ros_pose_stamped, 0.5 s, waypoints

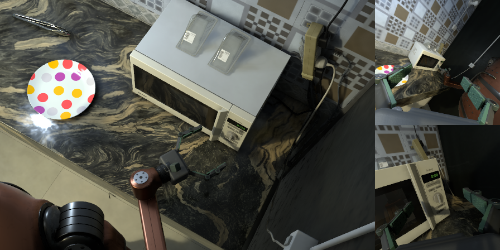R 251 -679 166, 26 -96 -3, -97 -26 0, 138. L 426 82 388, 2 -100 -7, -95 -4 32, 138. Camera -191 -361 1601, 34 -16 -92, -28 -96 7
right_pose: {position: {x: 0.2506, y: -0.6789, z: 0.1660}, orientation: {x: 0.571, y: -0.438, z: 0.552, w: 0.422}}
right_gripper: {position: 0.1380}
left_pose: {position: {x: 0.4265, y: 0.0820, z: 0.3881}, orientation: {x: 0.599, y: -0.420, z: 0.405, w: 0.549}}
left_gripper: {position: 0.1380}

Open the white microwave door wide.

right_pose: {position: {x: 0.2665, y: -0.7317, z: 0.1715}, orientation: {x: 0.571, y: -0.437, z: 0.552, w: 0.422}}
left_pose: {position: {x: 0.4267, y: 0.0813, z: 0.3880}, orientation: {x: 0.599, y: -0.420, z: 0.405, w: 0.548}}
